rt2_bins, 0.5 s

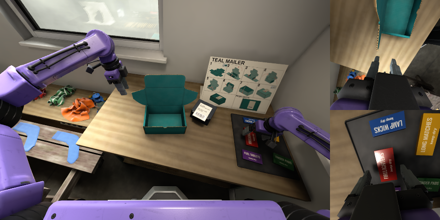R 412 -471 54, 17 -4 -98, -27 -96 0, 85. L 559 196 239, -1 -13 -99, -100 0 1, 33. Base. Head 0 52. Camera 124 0 635, 62 0 -79, 0 -100 0

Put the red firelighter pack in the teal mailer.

0 129 127 117 128 128 128 24 128 128 128 128 128 128 165 128 128 128 128 128
